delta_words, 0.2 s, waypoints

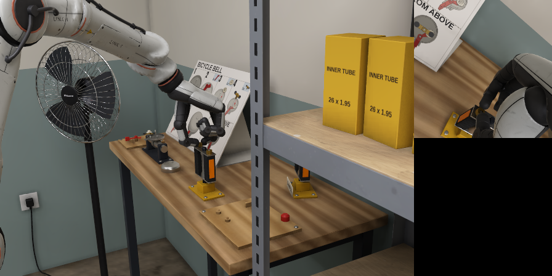R -31 385 1159, 0 100 0, 90 0 43, 0, tips 22 50 154, 26 80 157, 9 64 105, -14 58 94, -30 57 84. Camera 506, -1 30 95, 100 4 0

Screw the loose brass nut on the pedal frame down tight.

R left 1 down 1 tipaway 0t503498500i499502500m500500500r500500500l500500500
